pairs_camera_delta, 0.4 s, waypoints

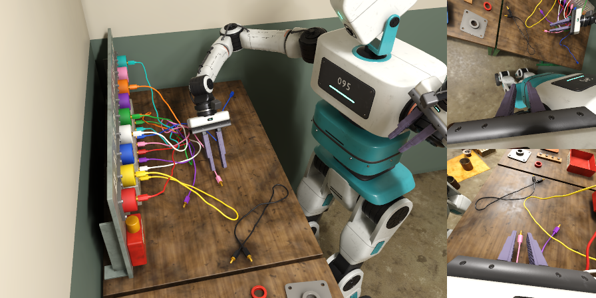R -17 53 1298, 20 97 14, -93 24 -27, 28. L 421 -20 963, -23 47 85, -48 -82 32, 28. Base. Camera 953, 0 -76 -65

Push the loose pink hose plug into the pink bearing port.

R: position x=+0 y=+37 z=+31 rotation rx=-0.9 ry=-0.2 rz=-0.1 | L: position x=+0 y=+0 z=+0 grip=+1 | base forward=+0 left=+0 turn_left=+0.0
